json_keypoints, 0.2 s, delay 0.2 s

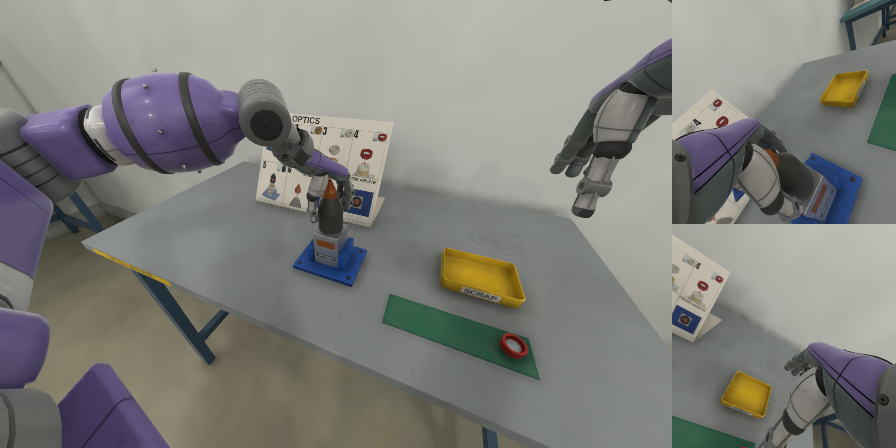R 533 -62 1111, 0 0 -100, 100 0 0, 96, tips 15 -12 123, 21 106 124, 4 106 125, -13 107 122. L 518 266 969, 0 1 -100, -94 34 1, 65, tips 15 -7 124, 21 -87 125, 4 -86 125, -12 -87 122. Base. Camera 187 46 1226, 68 43 -59, 53 -85 0
{"right": {"points": [532.6, -61.8, 1230.9, 474.7, -61.8, 1110.9, 590.7, -61.8, 1111.0], "thumb": [14.9, -12.1, 123.1], "index": [21.1, 105.6, 124.2], "middle": [3.9, 106.3, 125.3], "ring": [-12.5, 106.7, 121.6]}, "left": {"points": [518.3, 264.5, 1089.1, 478.2, 280.7, 969.4, 557.7, 251.8, 968.7], "thumb": [15.0, -7.0, 124.4], "index": [21.1, -86.7, 125.2], "middle": [4.2, -86.4, 124.8], "ring": [-12.4, -87.3, 121.7]}, "base": [0.0, 0.0, 0.000]}

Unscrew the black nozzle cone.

{"right": {"points": [532.8, -62.0, 1230.8, 474.9, -61.9, 1110.8, 590.9, -62.0, 1110.8]}, "left": {"points": [519.4, 266.2, 1089.2, 502.1, 305.8, 969.5, 536.3, 228.4, 968.9], "thumb": [15.1, -7.3, 124.4], "middle": [4.2, -86.5, 124.8], "ring": [-12.4, -87.5, 121.7]}}
